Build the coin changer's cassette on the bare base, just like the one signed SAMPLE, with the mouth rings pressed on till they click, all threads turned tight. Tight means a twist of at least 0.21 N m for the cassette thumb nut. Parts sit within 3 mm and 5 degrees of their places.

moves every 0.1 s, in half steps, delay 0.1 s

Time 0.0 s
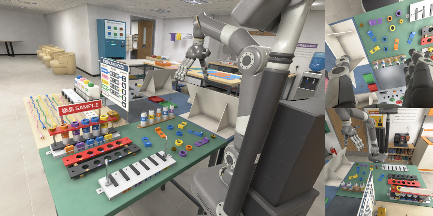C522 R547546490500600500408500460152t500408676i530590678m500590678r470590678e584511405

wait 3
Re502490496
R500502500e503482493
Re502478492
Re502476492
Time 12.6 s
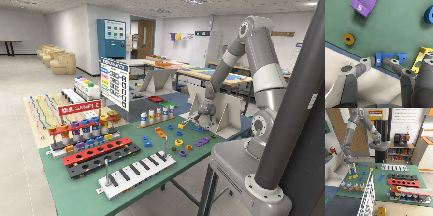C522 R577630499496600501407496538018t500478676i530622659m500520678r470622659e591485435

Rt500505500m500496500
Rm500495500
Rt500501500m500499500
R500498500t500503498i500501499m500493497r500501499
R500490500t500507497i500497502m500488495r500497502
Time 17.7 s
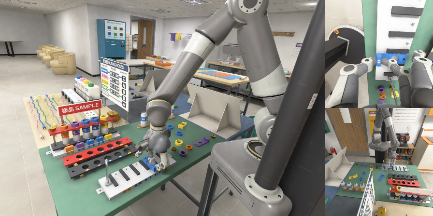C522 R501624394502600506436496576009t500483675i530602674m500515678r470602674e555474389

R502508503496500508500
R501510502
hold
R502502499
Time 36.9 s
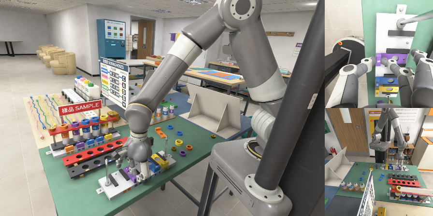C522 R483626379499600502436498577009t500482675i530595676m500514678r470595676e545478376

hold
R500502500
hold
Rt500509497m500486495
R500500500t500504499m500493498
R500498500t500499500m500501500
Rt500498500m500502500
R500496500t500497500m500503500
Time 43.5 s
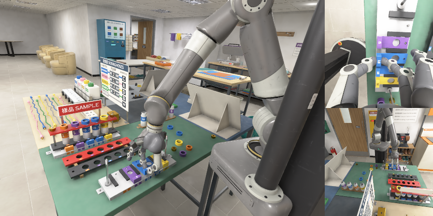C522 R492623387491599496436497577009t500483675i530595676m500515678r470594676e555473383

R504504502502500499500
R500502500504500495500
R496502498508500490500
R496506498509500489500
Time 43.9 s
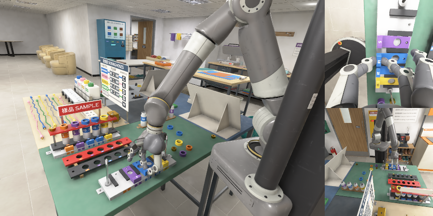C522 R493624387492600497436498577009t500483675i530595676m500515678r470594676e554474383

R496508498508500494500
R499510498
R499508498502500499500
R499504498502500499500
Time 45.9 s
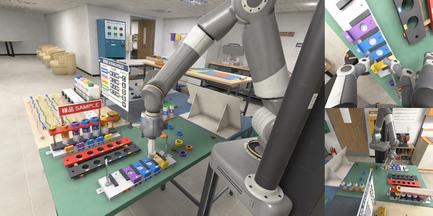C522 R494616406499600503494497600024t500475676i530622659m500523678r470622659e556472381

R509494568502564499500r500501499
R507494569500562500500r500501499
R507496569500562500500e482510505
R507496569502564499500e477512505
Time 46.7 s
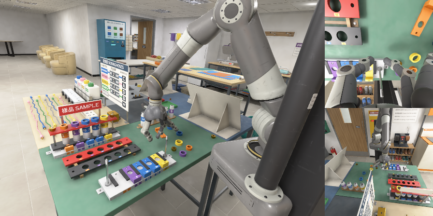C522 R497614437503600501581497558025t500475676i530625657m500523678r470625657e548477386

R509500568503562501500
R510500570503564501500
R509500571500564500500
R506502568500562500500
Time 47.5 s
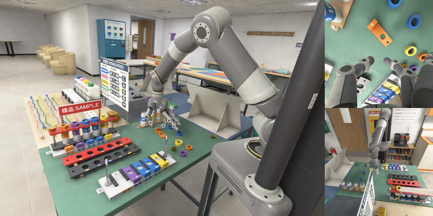C522 R500614468504600498593496463025t500475676i530625657m500523678r470625657e535488396

R509506568500564500500
R508510567500562500500
R507512558501552502500
R508512548501544502500
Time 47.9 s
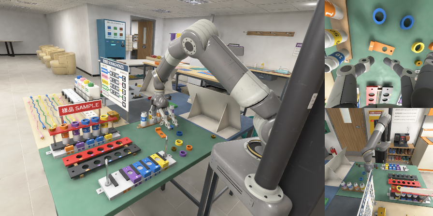C522 R502616483503600496565495424025t500475676i530625657m500523678r470625657e529497403

R506514534501532502500
R503518522500518500500
R499514510502508499500
R499508503
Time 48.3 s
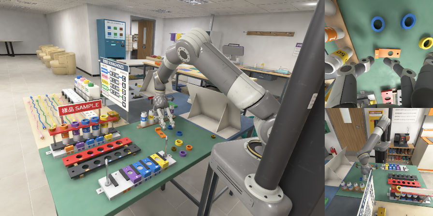C522 R502620489502600496547495412025t500475676i530625657m500523678r470625657e526504408

R502506499
hold
hold
hold
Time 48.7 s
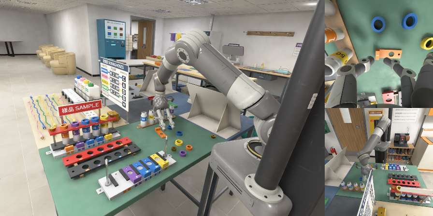C522 R502621489502600497547496412025t500475676i530625657m500523678r470625657e525505408

hold
R499512503
R499528503
R499538503
R498538501t500505500m500495500
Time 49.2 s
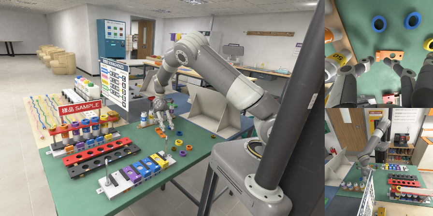C522 R502625490502600496547496412025t500475676i530625657m500523678r470625657e525506409

R500528500m500494500
R500514500t500505500
Rt500505500m500494500
Rt500505500m500494500
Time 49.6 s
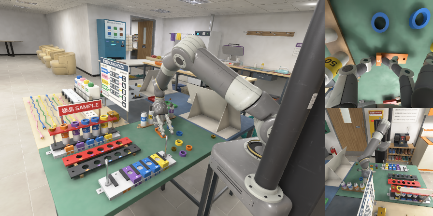C522 R502630490502600496547496412015t500480676i530625657m500518678r470625657e523510411

R500500500t500505500m500494500
Rt500502499m500496498
R500500500t500506497i500497502m500490495r500495504
R502492499t500509496i500493506m500485493r500493506
R499482496500496500500i500493506r500493506
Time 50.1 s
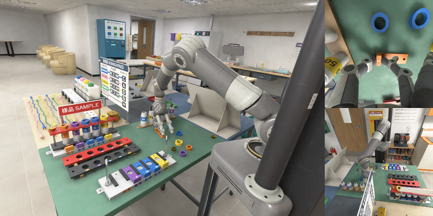C522 R502630490502600497547496412010t500482676i530624658m500515678r470624658e523510411

R494478480500484500500t500510496i500492506m500485494r500492506
R490478463500470500500i500492506r500492506
R486482447502458499500i500492506r500492506
R483484434502448499500i500492505r500492505
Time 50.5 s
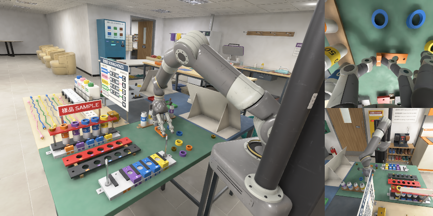C522 R501626486502600497557496418009t500483676i530614666m500515678r470614666e525505407

R481486428501442497500i500492505r500492505
R482486426501442497500r500493504
R481488424501442497500i500494503r500493504
R481488424500440500500
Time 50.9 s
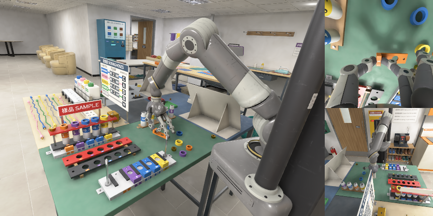C522 R497623470504600500586496450009t500483676i530605672m500515678r470605672e528496398

R482490426500440500500i500495502r500496502
R482490426502440499500i500495502r500497501
R481490424502440499500i500495502r500497501
R482490426502440499500
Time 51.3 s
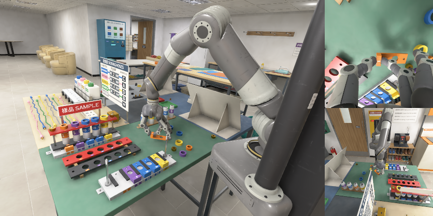C522 R493620453504600503600497495009t500483676i530599674m500515678r470599675e534488389

R483492427500442500500i500497501r500497501
R482494426500442500500
R482494426500440500500
R482492426500440500500
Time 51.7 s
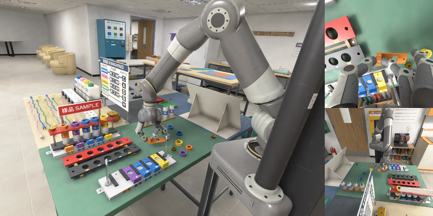C522 R489619437501600506591496540009t500483676i530594676m500515678r470595676e540482383

R482492426500442500500
R482494426501442502500
R482496426501440502500
R483496427501440502500
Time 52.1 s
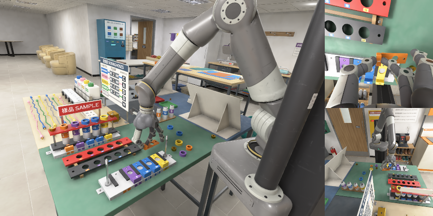C522 R485617420498600507563496577009t500483676i530594676m500515678r470595676e546478379

R482496426498440501500
R482496426498440501500
R483498427499440503500
R482500426499440503500
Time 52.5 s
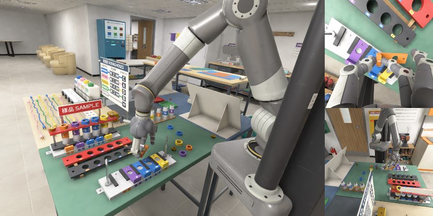C522 R481616403494600506521496598009t500483676i530594676m500515678r470595676e549475376

R482500426498442501500
R481502428498442501500
R481504428498442504500
R484506432498444504500
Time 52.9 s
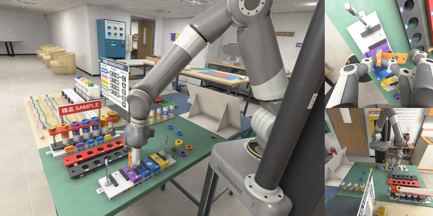C522 R477617387491600502475496597009t500483676i530594676m500515678r470595676e550475375

R486508442498452501500
R488512453498460501500
R493518468498474501500
R496520483498488501500
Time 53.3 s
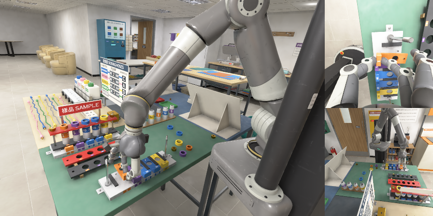C522 R474619372490599497439496579009t500483676i530594676m500515678r470595676e546477375

R498516494498496501500
R500512500
R500504500500500500500
R500500500
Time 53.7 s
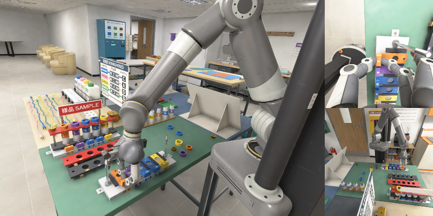C522 R474623371489599496436496577009t500483676i530594676m500515678r470595676e545478376

hold
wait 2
R501502502
R501506502499500498500
R501508502
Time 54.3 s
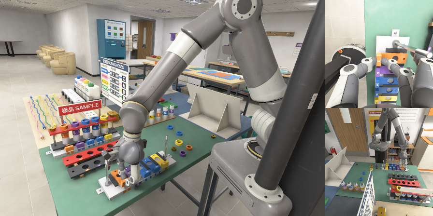C522 R474623371490599496436496577009t500483676i530594676m500515678r470595676e544478376

R502504503501498497500
R503502501504498495500
R498502497508500490500
R495506496509500489500
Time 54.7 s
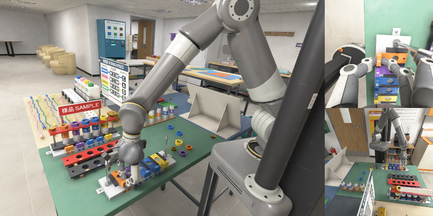C522 R474624371492600497435497576009t500483676i530594676m500515678r470595676e543479376

R496510498508500494500
R499510498
R499506498503500501500
hold
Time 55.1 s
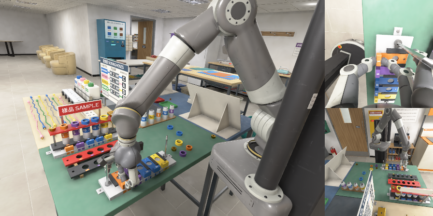C522 R473626371497600502435496576009t500483676i530594676m500515678r470595676e539482371

hold
Rt500509497
Rt500504499m500493498
R500498500499500498500t500499500m500501500
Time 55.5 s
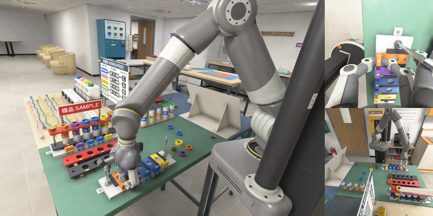C522 R473626371497600503435496576009t500482676i530594676m500515678r470595676e539482371

R502496499t500498500m500502500
R502494499t500497500m500503500
R502486499t500496500m500503500
R500480500t500495500i500510495m500505500r500510495
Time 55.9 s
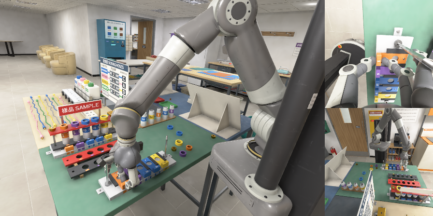C522 R473625371498600503435496576015t500479676i530594676m500518678r470595676e540481371

R501482502t500497500i500520489r500519489
R501488502r500520488
R500494500i500515490r500518488
Ri500511492r500513491
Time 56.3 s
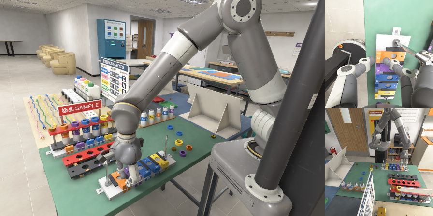C522 R473622371498600503435496576022t500476676i530612666m500522678r470613666e542480372

Ri500509493r500508494
Ri500507495r500504496
Rt500499500r500501499
Rt500490504i500497503m500510503r500496504
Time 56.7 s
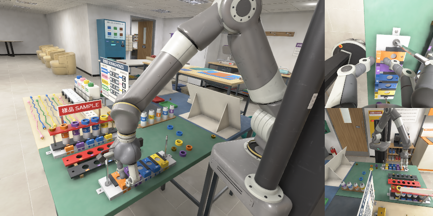C522 R473622371498600503435496576022t500476676i530624658m500522678r470623659e542480372

Rt500470507i500485511m500531506r500492506
Rt500446503i500474517m500549504r500482512
Rt500445498i500477514m500550499r500475515
Rt500457494i500481510m500536495r500478512
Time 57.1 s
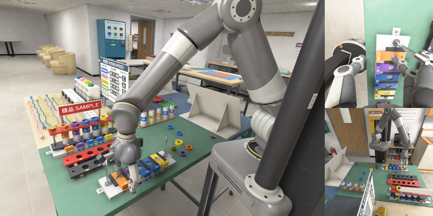C522 R473622371498600503435497576096t500441683i530605671m500560685r470609669e542480372

Ri500489505m500523494
Rt500488496
Rt500496498
Rt500502498i500495500m500498499r500495500
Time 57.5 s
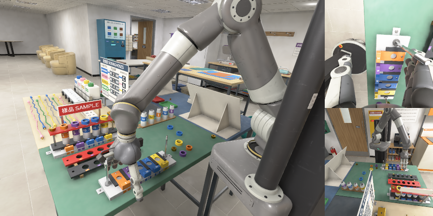C522 R473622371498600503435497576152t500408677i530591678m500590679r470592678e542480372

R500498500t500511499i500487500m500488499r500487500
R501494502i500488500
R498492504t500509499i500489499m500490499r500490499
R496490505t500508500i500489500m500489500r500490500
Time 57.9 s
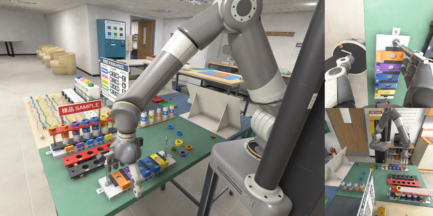C522 R473621371498600503435497576137t500418676i530578678m500578678r470579678e542480372

R494488509t500507500i500488500m500488500r500489500
R493488512t500506500i500488500m500487500r500488500
R489488517t500507499i500488500m500488500r500489500
R486488519t500507499i500488500m500488500r500489500
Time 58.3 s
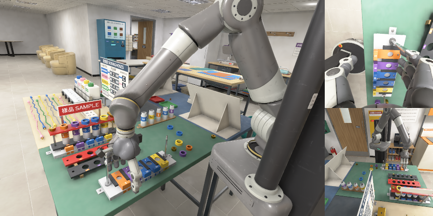C522 R472618373498600503435497576114t500426677i530564678m500564678r470565678e543479372

R484488523t500508499i500488500m500488500r500488500
R482488527t500509500i500488500m500488500r500488500
R478486529t500510500i500488500m500488500r500488500
R478486532t500511500i500488500m500488500r500488500
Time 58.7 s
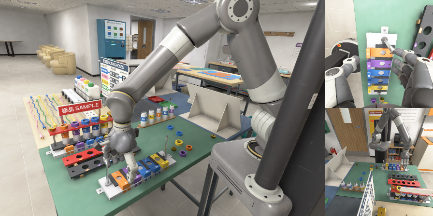C522 R468616378498600503435497576091t500435676i530549678m500549678r470551678e542480375

R475486535t500511500i500488500m500488500r500488500
R475488538t500511500i500488500m500488500r500488500
R473490539499500498500t500511500i500495500m500495500r500495500
R473490539t500512500i500495500m500495500r500494500
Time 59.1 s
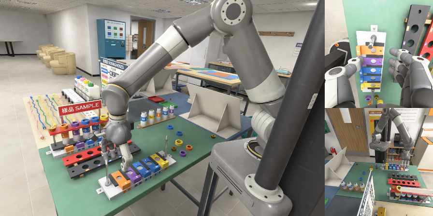C522 R462613386498600502435497576064t500448676i530535678m500535678r470537678e540481378

R472490540t500512500r500496500
R473492539t500512500i500498500
R473494539t500501500i500499500
R473496539t500503499i500497499m500497499r500497499
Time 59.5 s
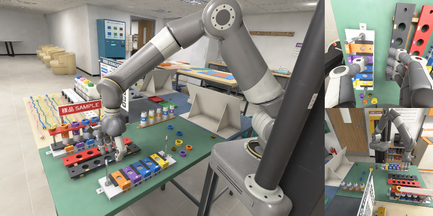C522 R456611395499600502435498576048t500461676i530532678m500532678r470533678e537484382

R474498536t500501500i500499500m500501500r500499500
R478500532t500505500i500498500m500499500r500498500
R480502528500500500500t500508499i500497500m500497500r500497500
R482504527t500503500i500501500m500501500r500501500
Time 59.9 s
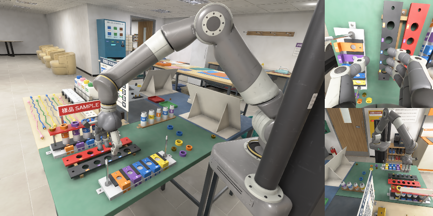C522 R450611403499600502435498576045t500463676i530530678m500531678r470531678e533488385

R485506524t500502500m500501500
R487508520r500502500
R491510515
R492510513
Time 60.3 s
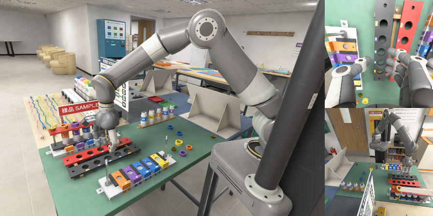C522 R447612408499600502435498576043t500466676i530531678m500531678r470532678e530491388

R494508506
R498510504
R498510501
R500508500
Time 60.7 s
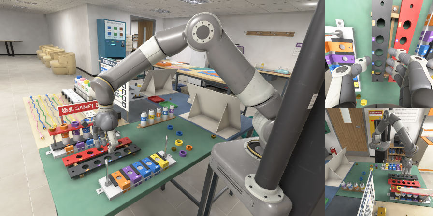C522 R446615409499600502435498576042t500466676i530532678m500532678r470532678e528493389

R502504499
R502502499
R500502500
hold
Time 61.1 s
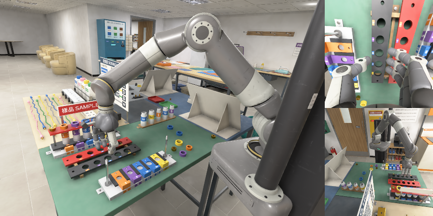C522 R446616409499600502435498576042t500466676i530532678m500532678r470532678e528494389

hold
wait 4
R501512502
R499524503
R498538501
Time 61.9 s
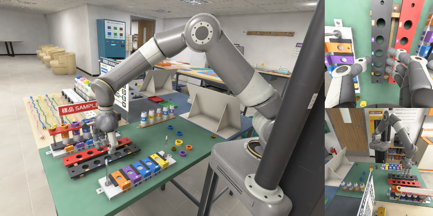C522 R446617409499600502435498576042t500466676i530532678m500532678r470532678e527494389

R498544501
R498538501
R500528500498500501500t500504500i500496500m500497500r500496500
R500514500i500495500m500496500r500495500
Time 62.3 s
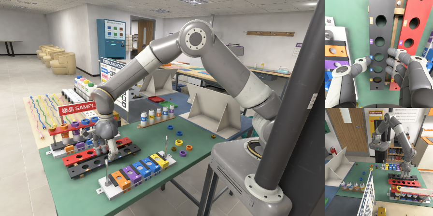C522 R445625410499600502435498576042t500466676i530532678m500532678r470532678e524498390

R503506501t500504500m500496500r500495500
Rt500505500i500501500m500496500r500495500
Rm500501500r500495500
R502508499t500505500r500494500
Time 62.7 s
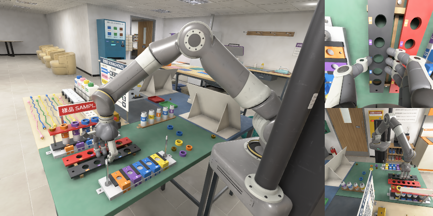C522 R445627410498600501435498576036t500469676i530529678m500529678r470529678e524499391

Rt500505500r500499500
hold
Rt500505500
hold
Rt500504499i500498500m500498500r500496499
Rt500513495i500493498m500493498r500491497
Rt500522491i500488497m500488497r500486496
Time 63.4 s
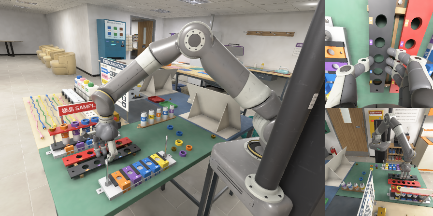C522 R445627410499600501435498576033t500474676i530530678m500530678r470530678e524499391

R503506501t500525489i500486496m500486496r500484495
R503498501
R503486501
R509464499
R520442494
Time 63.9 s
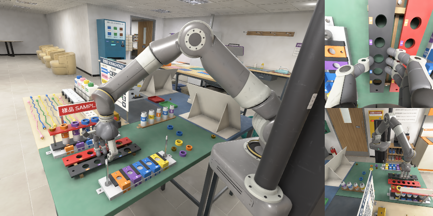C522 R446625410499600501435498576033t500474676i530530678m500530678r470530678e524498391

R543428489
R563420487
R578416484
R585418480
